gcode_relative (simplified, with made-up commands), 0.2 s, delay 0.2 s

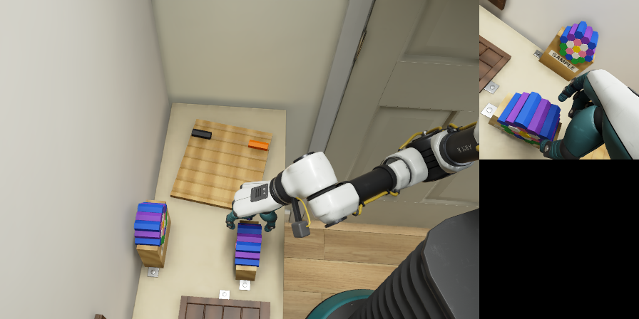R 366 -331 134, 2 5 -100, 93 -38 0, 41, tips 15 8 124, 15 85 126, 6 43 74, -10 41 63, -22 40 58. Camera 533 33 1040, -19 -50 -85, -95 32 2

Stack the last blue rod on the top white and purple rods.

G91 G1 X-11.6 Y18.9 Z17.1 A0.0 B0.0 C0.0 S69.6
M100 (thumb) 0.4 -8.5 -1.2
M100 (index) 0.4 8.8 -1.2
